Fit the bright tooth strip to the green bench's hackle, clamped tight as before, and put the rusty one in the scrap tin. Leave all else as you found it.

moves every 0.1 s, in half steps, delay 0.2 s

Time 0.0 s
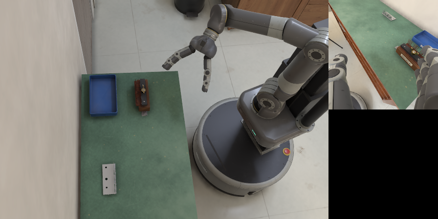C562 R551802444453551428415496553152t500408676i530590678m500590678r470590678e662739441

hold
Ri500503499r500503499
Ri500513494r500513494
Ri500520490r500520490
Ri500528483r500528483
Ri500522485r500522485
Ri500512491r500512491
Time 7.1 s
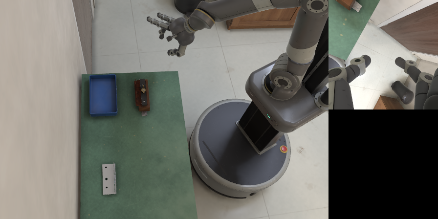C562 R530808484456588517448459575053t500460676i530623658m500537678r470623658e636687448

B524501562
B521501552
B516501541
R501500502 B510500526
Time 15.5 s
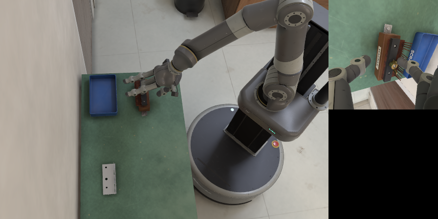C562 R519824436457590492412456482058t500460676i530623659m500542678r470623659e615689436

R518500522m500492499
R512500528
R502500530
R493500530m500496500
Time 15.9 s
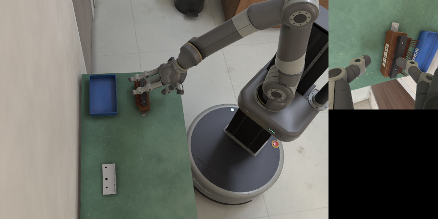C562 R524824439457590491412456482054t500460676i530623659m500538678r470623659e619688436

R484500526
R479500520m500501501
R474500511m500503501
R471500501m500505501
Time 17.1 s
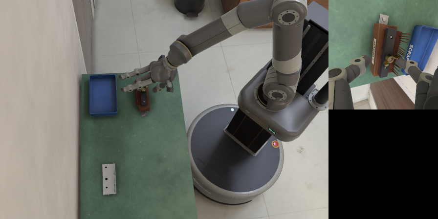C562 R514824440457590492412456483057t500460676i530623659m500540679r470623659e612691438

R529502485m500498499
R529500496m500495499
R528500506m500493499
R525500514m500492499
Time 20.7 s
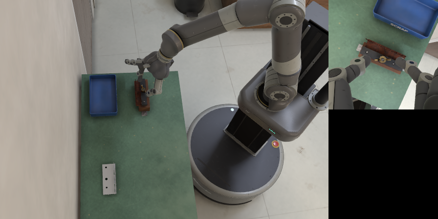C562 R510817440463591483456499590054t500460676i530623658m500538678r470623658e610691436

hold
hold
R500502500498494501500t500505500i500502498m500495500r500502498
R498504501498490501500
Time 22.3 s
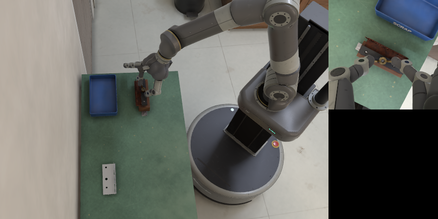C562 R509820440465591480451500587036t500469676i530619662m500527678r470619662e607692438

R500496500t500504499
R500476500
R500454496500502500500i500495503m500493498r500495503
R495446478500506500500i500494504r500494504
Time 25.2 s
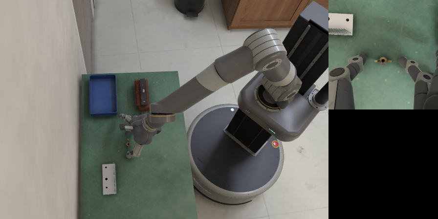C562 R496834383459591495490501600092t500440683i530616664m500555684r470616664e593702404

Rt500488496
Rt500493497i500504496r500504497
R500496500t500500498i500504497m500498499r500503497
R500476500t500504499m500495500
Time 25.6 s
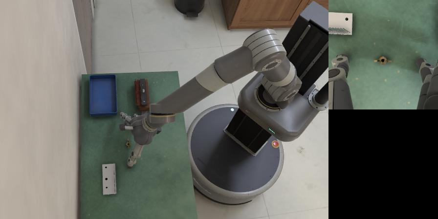C562 R496834383459591496490501600152t500410677i530621660m500588679r470621660e592702404

R501452502
R502436508t500504500m500496500
R504432516t500504500m500497500
R509436536t500502501i500499501m500497501r500499501
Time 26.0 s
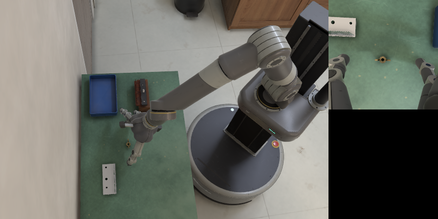C562 R496827383459591495490501600148t500413676i530624657m500584678r470624657e595700406

R515446560t500503501i500494505m500494502r500494505
R519468582501500502500t500499500i500500499m500499500r500501500
R521488595t500503501i500497502m500495501r500497502
R524496600i500493505r500493505
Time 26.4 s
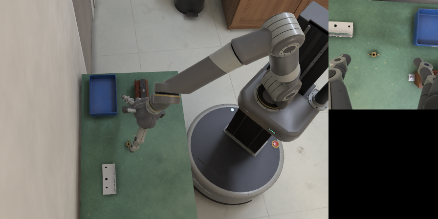C562 R499814393459591495490501600140t500416677i530622660m500579680r470622660e604694413

R525498602500502500500t500500499i500503498m500501499r500502498
R525500602499502503500t500503500i500500501m500498500r500500501
R525502602t500499498i500506495m500505498r500506496
R524504604t500499499r500503497
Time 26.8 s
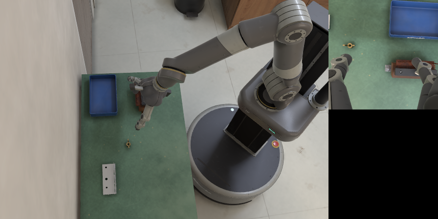C562 R504813415457590496491500600137t500417677i530621660m500577679r470620660e611691422

R522508596501500502500m500504499
R516536566r500503497
R508562534i500503497
R502562513
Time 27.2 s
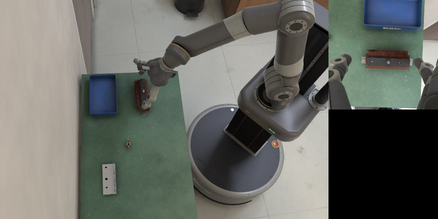C562 R509815437456590496491500600141t500417676i530621661m500581678r470620661e615689430

R502544504i500503497
R503522501i500503497
hold
Ri500503497
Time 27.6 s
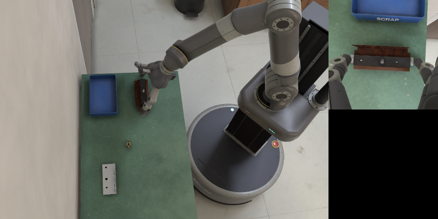C562 R510827440456590496491500600141t500416676i530619662m500581678r470622659e607692433

R501500497i500503497
Rt500505500i500507494m500496500r500502498
Rm500495500
Rt500505500
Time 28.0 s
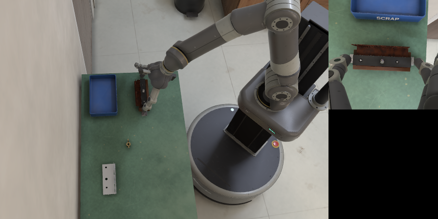C562 R510827439456590496491500600141t500416676i530617664m500581678r470622659e606692433

Rm500496500
Rt500502500m500496500
Rt500502500m500496500
Rt500503500m500495500
Rt500499500m500495500
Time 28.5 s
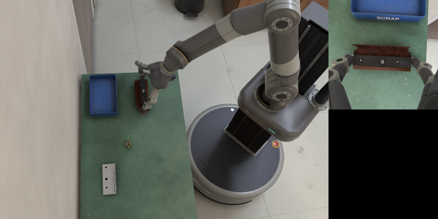C562 R510827439456590496491500600127t500422676i530625657m500573678r470621660e606692433

Rt500501500m500498500
Rt500505501i500498502m500493501r500501499
Rt500510502i500494505m500487502r500497502
Rt500511502i500490508m500484502r500493505
Rt500512501m500483501r500493505
Ri500492506m500483501r500496503
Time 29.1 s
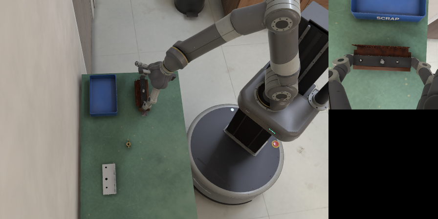C562 R510827440456590496491500600123t500424676i530621660m500570678r470617664e606692433

Ri500492505r500499501
Ri500492505
R500500500t500511502i500492505r500501499
Ri500492505
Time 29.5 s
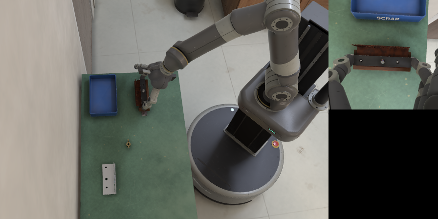C562 R510827439456590496491500600123t500425676i530610668m500570678r470608670e606692433

Ri500492505
Ri500493504r500497502
Rr500495503
hold
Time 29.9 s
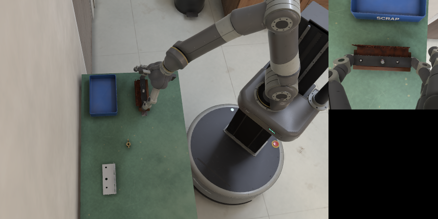C562 R510827439456590496491500600123t500424676i530601674m500570678r470608670e606692433

hold
hold
Ri500499500r500498501
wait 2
R500484500i500498501r500498501
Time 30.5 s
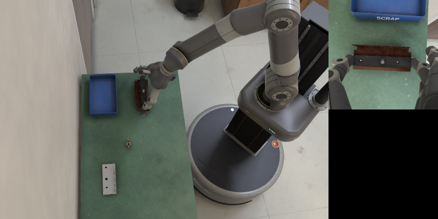C562 R510827439456590496491500600123t500424676i530597676m500570678r470603673e606692433

R500468500
R500458500
R500458500
R495456503500498500500
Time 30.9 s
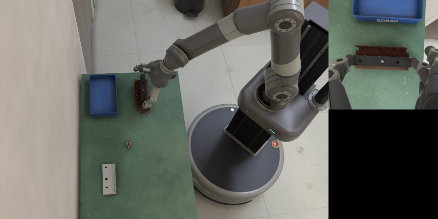C562 R510823439456590496491500600123t500424676i530595676m500570678r470601674e609691432

R488458506499494498500
R463474516501484497500e482506518
R437492526501474497500
R420508532499468498500
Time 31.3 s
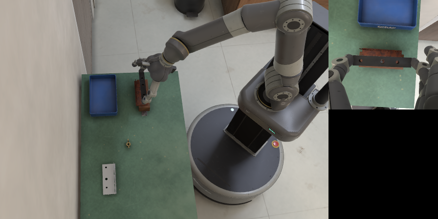C562 R508814440457590494487500599123t500424676i530595676m500570678r470601674e614689431

R418514533500464500500
R418516533501464502500
R420516532499466503500r500498500
R424526532497468504500
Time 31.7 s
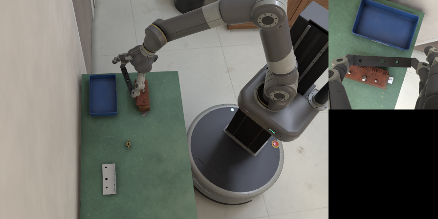C562 R490816447461591484462500593123t500424676i530595677m500570678r470601674e599696439

R434534529497472504500r500498501
R459540516499484503500r500496502
R483538506499494503500
R497522499
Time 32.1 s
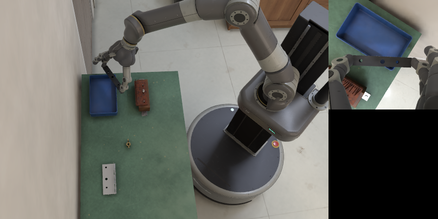C562 R475822453465590475442501582123t500424676i530595677m500570678r470598675e583708450

hold
hold
hold
hold
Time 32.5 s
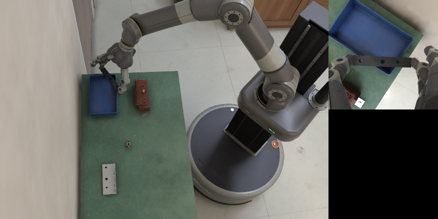C562 R474827454465590474441500581123t500424676i530595677m500570678r470595676e579711453

R502512499501500502500
R502520499502500504500
R503516501
hold
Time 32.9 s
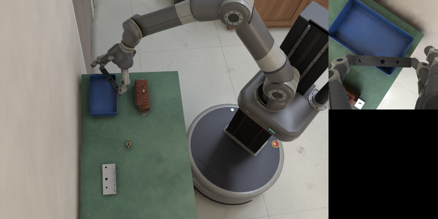C562 R474829453464590474441500581123t500424676i530595677m500570678r470595676e579711453

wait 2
Rt500509501m500487501
R499498498t500503501m500496501
R499494498t500499500m500501500
R500490500t500498500m500502500
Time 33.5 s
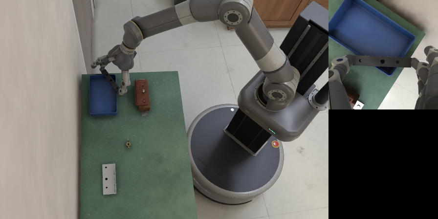C562 R474830454463589474441499581123t500424676i530595677m500570678r470595676e579712454

R501484502t500497500m500503500
R500482500t500496501m500504500
R500482500i500507497m500506500r500507497
R500482500t500498500i500517491m500506500r500517491
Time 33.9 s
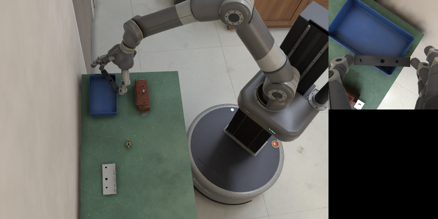C562 R474828454463589474441499581128t500422676i530595677m500573678r470595676e580711453

R500488500i500521487r500519489
Ri500518488r500515490
Rt500499500i500513489m500501500r500512491
Ri500509493r500511491
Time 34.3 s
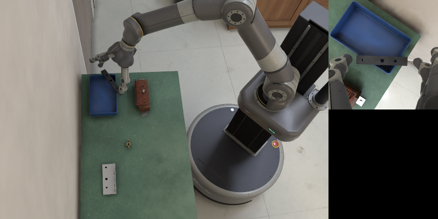C562 R474824454463589475441499581138t500419676i530610669m500580678r470609669e581710452

R502498499499502498500t500501500i500506495m500496500
R509494495496514493500t500510500m500488500r500505496
R518490491493530486500t500511500
R527486486490544480500t500509499m500489500
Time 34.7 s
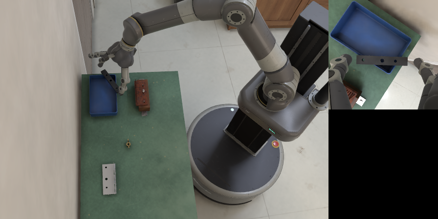C562 R474824453463589475442499581138t500418676i530624658m500580678r470622659e581710452

R532482484488556477500t500506499m500488500e512480458
R536482482489562474500t500505499m500488500e513482455
R534482483491562473500t500506500m500488500
R536482482491564473500t500508500m500488500
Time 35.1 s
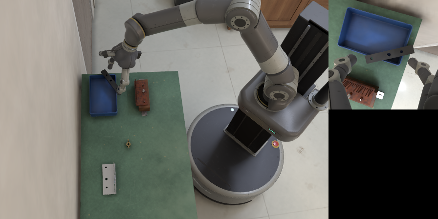C562 R479821451468592479472512595113t500429676i530625657m500565678r470625657e583706444

R536480482492564475500t500509500m500488498
R536480482493564477500t500509500m500488493
R534482483495566478500t500509500m500489488
R536484482498566479500t500509500m500494493
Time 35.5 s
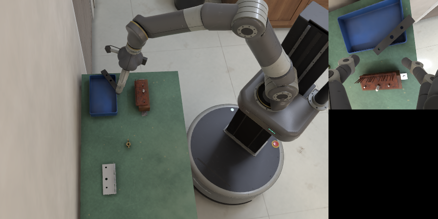C562 R487817447478596485523520595090t500436676i530625657m500550678r470625657e586703434

R536482482499566480500t500509500m500497495
R536480482501568479500t500510495
R537482484502568481500t500512490
R534484483504566482500t500508494m500499499
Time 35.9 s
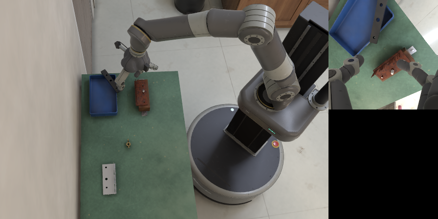C562 R495813443486599491570516570069t500446676i530625657m500539668r470625657e590700425

R534490483505564484500t500502503i500498501m500495498r500498501
R527520486505552488500t500501498i500500499m500501500r500499500e496504479
R518552491504536491500t500502498i500500499m500499500
R509570495502518495500t500505496i500497502m500496499r500497503
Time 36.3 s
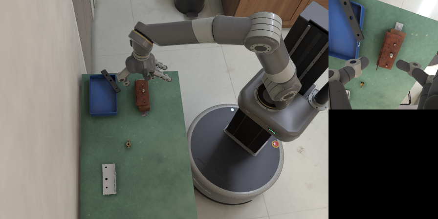C562 R503810440496600498597504526057t500457670i530624658m500537666r470624658e593699417

R503570496t500501495i500501500m500502500r500502499
R502558499i500501500
R499542503t500498498i500502499
R501524502t500499499
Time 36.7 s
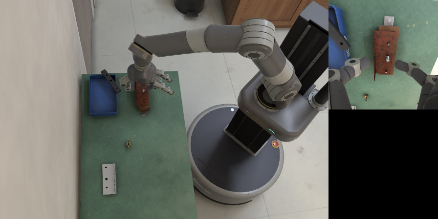C562 R506823438500600500600500509051t500460667i530623658m500535665r470623658e587703415

hold
hold
hold
R499502498t500502497m500496494
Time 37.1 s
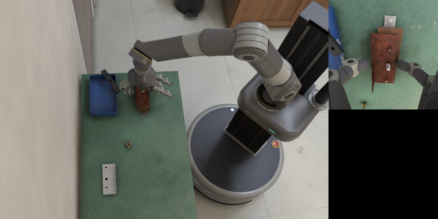C562 R506829439500600500600500509056t500459664i530625657m500538666r470625657e584705414

R499504498t500505493m500495494
R500506500t500505494m500495495
Rm500496499
R500502500m500495500
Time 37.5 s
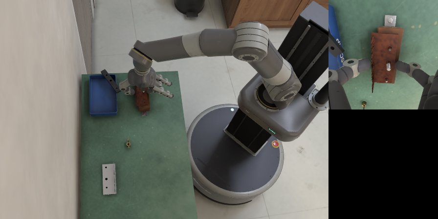C562 R506830439500600500600500509048t500463660i530625657m500534661r470625656e584705414

R500502500t500501500m500495500
Rt500502501m500495500
Rm500501500
R500500500t500500501m500496499r500499501
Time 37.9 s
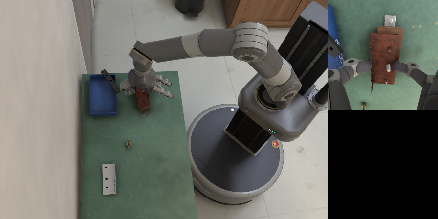C562 R506830439500600500600500509042t500465657i530625657m500530660r470625657e584705414

R500500500t500501500i500498502m500495498r500497503
R500498500t500503499i500496503m500492498r500496504
Rt500504498i500496504m500492498r500496504
R498496501t500505498i500496503m500491498r500496503
Ri500494505m500491497r500497503
R500496500t500506498m500490496r500497503
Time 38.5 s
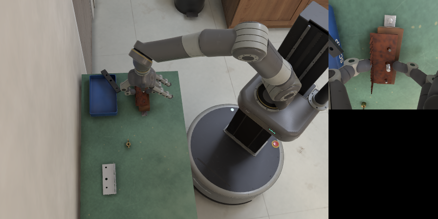C562 R506830439500600500600500509041t500465658i530621660m500529660r470621660e584705414

Rt500506497i500494504m500489495r500495504
R500496500t500507497i500497502m500487495r500497502
R500496500t500508497i500497502m500486495r500499501
R500496500i500495503m500485494r500502499
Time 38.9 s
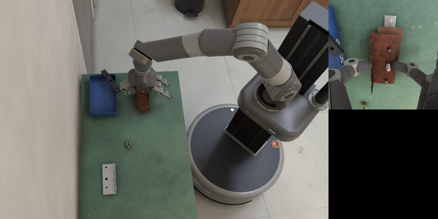C562 R506830439500600500600500509041t500465658i530615665m500529661r470617664e584705414

hold
Rt500509496i500495503m500484493r500500499
Rt500510496i500495503m500483492r500499501
R500496500i500495503m500482492r500496503
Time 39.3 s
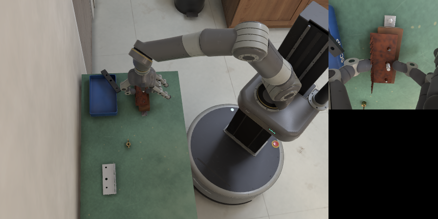C562 R506829439500600500600500509041t500465659i530609668m500529661r470614666e584705414

R500486500t500511495i500495503r500494504
R500474500i500496502m500481491r500498501
R500468500t500512495i500496502m500480491r500501499
R500466500
